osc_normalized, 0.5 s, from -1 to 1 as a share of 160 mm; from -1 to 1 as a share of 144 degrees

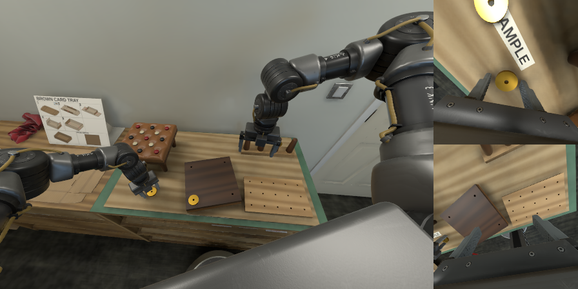R 439 -270 285, 0 0 -100, -48 -88 0, 110. L 522 206 25, 0 0 -100, 40 -92 0, 61. Base. Head -16 49. Camera 126 -22 744, 63 -18 -75, -27 -96 0

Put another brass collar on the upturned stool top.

[0.000, 0.000, 0.000, 0.000, 0.000, 0.000, -1.00, 0.002, 0.003, -0.004, 0.000, 0.000, 0.000, 0.39, 0.000, 0.000, 0.000, 0.000, 0.000]
